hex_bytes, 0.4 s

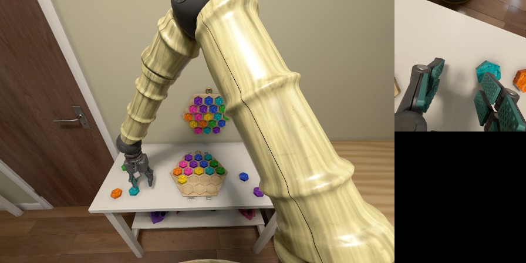R -249 590 423, 0 100 1, -100 0 -7, 57. Base. Head -13 36. Camera 661, 0 59 81, 100 0 0

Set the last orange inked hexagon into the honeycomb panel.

8A8C258307FA7FF7C17CE800800800800800
